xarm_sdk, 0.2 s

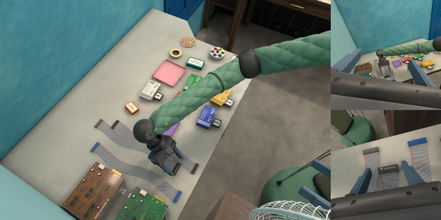R 785 -343 42, -37 49 -79, 80 60 0, 70. L 570 -72 427, 45 -89 -7, -82 -38 -43, 110. Camera 940 -35 997, -19 -50 -85, -93 37 -1
right.set_servo_cartesian([785.2, -343.3, 41.6, -179.9, -37.6, 127.0])
right.set_gripper_position(541)
left.set_servo_cartesian([569.7, -72.4, 427.0, -99.7, -64.4, -144.8])
left.set_gripper_position(850)

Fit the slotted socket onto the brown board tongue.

right.set_servo_cartesian([784.9, -339.0, 23.7, -179.8, -37.6, 126.4])
left.set_servo_cartesian([569.5, -72.3, 427.2, -99.5, -64.4, -144.9])
